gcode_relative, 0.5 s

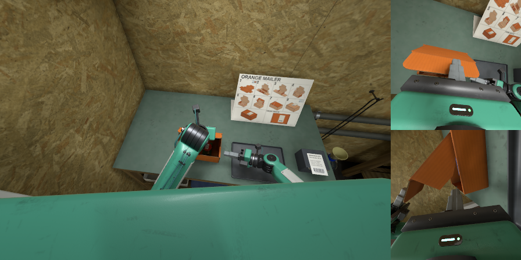R 436 -184 109, 40 88 -26, -11 -23 -97, 0. L 490 -65 274, 62 -23 -75, -22 -97 11, 0. Base. Head -3 58. Camera 122 -7 852, 53 -3 -84, -5 -100 0

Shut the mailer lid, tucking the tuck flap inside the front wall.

T2 G91 G1 X-2.5 Y-9.8 Z-1.2 A0.5 B-1.3 C0.5 S0.1
